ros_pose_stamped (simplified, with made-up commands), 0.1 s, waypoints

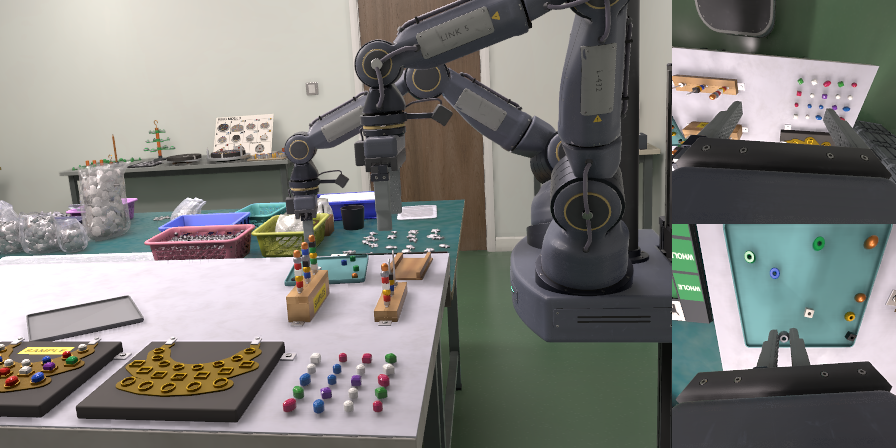R 622 -152 914, 0 0 -100, -20 98 0, 14. L 363 330 1079, 0 0 -100, 0 100 0, 110. Base. Camera 208 1390 1297, 22 -95 -21, -98 -20 -8
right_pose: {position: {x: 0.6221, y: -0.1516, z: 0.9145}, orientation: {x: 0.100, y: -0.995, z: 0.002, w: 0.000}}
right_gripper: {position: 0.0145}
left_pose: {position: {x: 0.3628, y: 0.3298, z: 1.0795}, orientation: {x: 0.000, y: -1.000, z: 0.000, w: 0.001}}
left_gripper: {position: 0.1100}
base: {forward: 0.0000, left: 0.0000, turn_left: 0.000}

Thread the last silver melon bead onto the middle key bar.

right_pose: {position: {x: 0.5594, y: -0.0767, z: 0.9408}, orientation: {x: 0.136, y: -0.991, z: 0.000, w: 0.002}}
right_gripper: {position: 0.0000}
left_pose: {position: {x: 0.3629, y: 0.3299, z: 1.0795}, orientation: {x: 0.000, y: -1.000, z: 0.000, w: 0.001}}
base: {forward: 0.0001, left: -0.0010, turn_left: 0.000}
